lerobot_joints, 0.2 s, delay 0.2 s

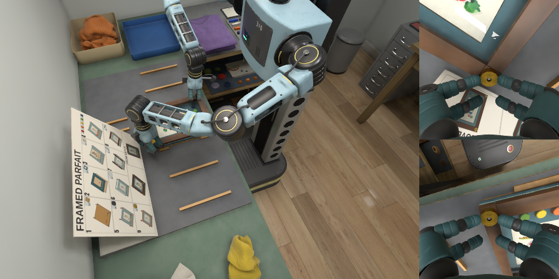R joints 96 30 -125 127 -112 64 -154, 329 -95 831, 9 -2 -100, 25 97 0, 22, tips 19 -18 109, 19 19 109, -19 18 109, -19 -18 109. L joints 66 15 -74 59 -120 84 165, 581 105 831, 8 5 -100, -53 85 0, 22, tips 19 19 110, 19 -19 109, -19 -17 109, -19 18 109. Torso joints 705. Base. Camera 510 643 1636, -18 -51 -84, -94 34 -1
{"right_j1.pos": 95.8, "right_j2.pos": 30.4, "right_j3.pos": -124.7, "right_j4.pos": 126.6, "right_j5.pos": -111.6, "right_j6.pos": 64.0, "right_j7.pos": -154.3, "right_grip.pos": 19, "right_thumb_x.pos": 18.6, "right_thumb_y.pos": -18.4, "right_thumb_z.pos": 109.4, "right_index_x.pos": 18.6, "right_index_y.pos": 19.4, "right_index_z.pos": 109.2, "right_middle_x.pos": -18.6, "right_middle_y.pos": 17.6, "right_middle_z.pos": 108.9, "right_ring_x.pos": -18.6, "right_ring_y.pos": -17.7, "right_ring_z.pos": 109.1, "left_j1.pos": 65.5, "left_j2.pos": 14.7, "left_j3.pos": -74.2, "left_j4.pos": 59.5, "left_j5.pos": -119.9, "left_j6.pos": 84.0, "left_j7.pos": 164.8, "left_grip.pos": 19, "left_thumb_x.pos": 18.6, "left_thumb_y.pos": 18.7, "left_thumb_z.pos": 109.5, "left_index_x.pos": 18.6, "left_index_y.pos": -19.1, "left_index_z.pos": 109.4, "left_middle_x.pos": -18.6, "left_middle_y.pos": -17.4, "left_middle_z.pos": 109.3, "left_ring_x.pos": -18.6, "left_ring_y.pos": 17.9, "left_ring_z.pos": 109.1, "t1.pos": 704.7, "forward.pos": 0.0, "left.pos": 0.0, "turn_left.pos": 0.0}

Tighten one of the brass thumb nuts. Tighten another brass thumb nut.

{"right_j1.pos": 95.8, "right_j2.pos": 30.7, "right_j3.pos": -124.6, "right_j4.pos": 126.6, "right_j5.pos": -111.4, "right_j6.pos": 64.1, "right_j7.pos": -153.6, "right_grip.pos": 21, "right_thumb_x.pos": 18.6, "right_thumb_y.pos": -18.9, "right_thumb_z.pos": 109.2, "right_index_x.pos": 18.6, "right_index_y.pos": 20.1, "right_index_z.pos": 109.5, "right_middle_x.pos": -18.6, "right_middle_y.pos": 9.8, "right_middle_z.pos": 108.9, "right_ring_x.pos": -18.6, "right_ring_y.pos": -9.9, "right_ring_z.pos": 109.1, "left_j1.pos": 65.7, "left_j2.pos": 14.7, "left_j3.pos": -74.5, "left_j4.pos": 59.8, "left_j5.pos": -120.2, "left_j6.pos": 84.0, "left_j7.pos": 164.2, "left_grip.pos": 20, "left_thumb_x.pos": 18.6, "left_thumb_y.pos": 20.2, "left_thumb_z.pos": 109.4, "left_index_x.pos": 18.6, "left_index_y.pos": -19.2, "left_index_z.pos": 108.3, "left_middle_x.pos": -18.6, "left_middle_y.pos": -9.5, "left_middle_z.pos": 109.2, "left_ring_x.pos": -18.6, "left_ring_y.pos": 10.0, "left_ring_z.pos": 109.0, "t1.pos": 704.6, "forward.pos": 0.0, "left.pos": 0.0, "turn_left.pos": 0.0}
